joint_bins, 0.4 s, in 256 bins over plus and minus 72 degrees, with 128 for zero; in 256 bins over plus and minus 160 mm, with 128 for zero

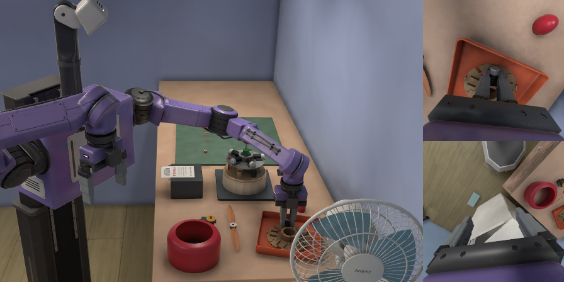R joints 152 53 63 116 -7 -121 98, 375 -199 1137, 0 0 -100, 0 100 0, 94. L joints 72 47 106 70 -68 -107 3, 603 342 833, 0 -1 -100, 80 60 0, 19. Torso joints 701. Base. Camera 1163 -920 1803, -50 74 -45, 82 58 3

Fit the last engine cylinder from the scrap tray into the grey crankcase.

128 128 128 128 128 128 128 255 136 146 128 148 142 115 134 41 127 128 128 128
